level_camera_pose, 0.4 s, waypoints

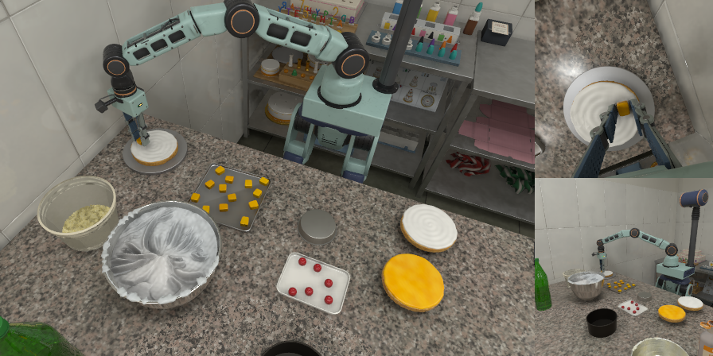R -384 854 894, 0 100 1, -84 0 54, 29. Base. Camera 1784, 3 76 65, 100 -3 0
R404714474500600501416500554029 B500500500

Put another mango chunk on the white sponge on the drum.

R407704472500600501415500553029
